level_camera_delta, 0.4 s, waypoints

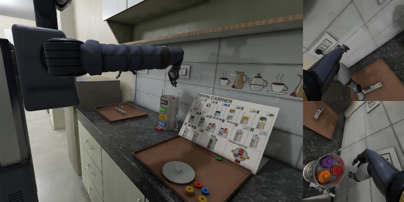R 158 127 1036, 25 97 7, -26 0 97, 12, tips 15 27 125, 15 66 126, 6 43 73, -10 40 65, -22 40 59. L -197 108 1243, 14 98 10, -79 17 -59, 96, tips 15 37 106, 21 -130 107, 4 -131 108, -13 -131 105, -30 -124 84. Base. Camera 426, 1 23 97, 100 -4 0

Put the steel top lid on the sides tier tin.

R500500500500500500581t501461499i507539499m499553552r500500500l500500500 L500500500t499500499i500500500m500500500r500500500l500500500 B500500500
